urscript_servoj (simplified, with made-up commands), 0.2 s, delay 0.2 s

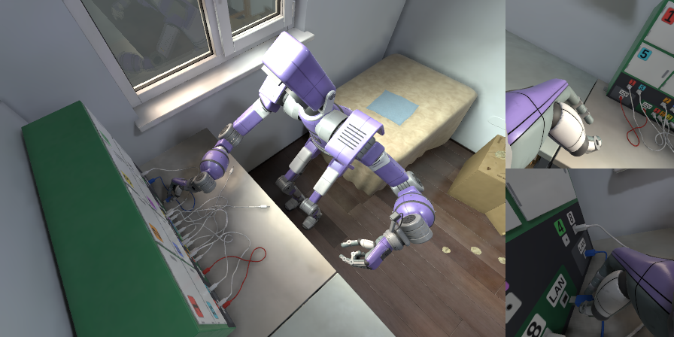R joints 80 22 -46 78 -13 -93 142, 704 -259 46, 76 -8 -64, -11 -99 0, 4, tips 15 32 125, 16 57 126, 7 45 63, -10 43 56. L joints -4 36 66 126 95 -68 38, 359 402 163, 42 -73 -54, -86 -50 0, 12, tips 15 -27 124, 15 -66 126, 7 -43 74, -10 -40 66. Torso joints 344. Base. Camera 674 400 1006, -30 -45 -84, -76 64 -7
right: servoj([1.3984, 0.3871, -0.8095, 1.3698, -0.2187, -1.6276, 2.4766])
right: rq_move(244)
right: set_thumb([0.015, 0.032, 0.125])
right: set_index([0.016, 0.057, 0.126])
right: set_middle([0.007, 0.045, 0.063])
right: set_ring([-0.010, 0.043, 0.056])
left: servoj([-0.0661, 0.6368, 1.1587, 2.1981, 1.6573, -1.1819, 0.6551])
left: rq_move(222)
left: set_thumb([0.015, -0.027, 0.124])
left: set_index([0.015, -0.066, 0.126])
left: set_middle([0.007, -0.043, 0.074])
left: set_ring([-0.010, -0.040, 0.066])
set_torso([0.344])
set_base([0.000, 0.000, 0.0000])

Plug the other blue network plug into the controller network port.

right: servoj([1.4283, 0.3475, -0.7701, 1.3025, -0.1916, -1.6450, 2.4898])
right: rq_move(255)
right: set_thumb([0.016, 0.042, 0.122])
right: set_index([0.017, 0.047, 0.123])
right: set_middle([0.007, 0.045, 0.064])
right: set_ring([-0.010, 0.042, 0.057])
left: servoj([-0.0661, 0.6365, 1.1591, 2.1989, 1.6573, -1.1820, 0.6557])
left: rq_move(221)
left: set_thumb([0.015, -0.027, 0.125])
left: set_middle([0.007, -0.044, 0.074])
set_base([0.000, 0.000, 0.0006])
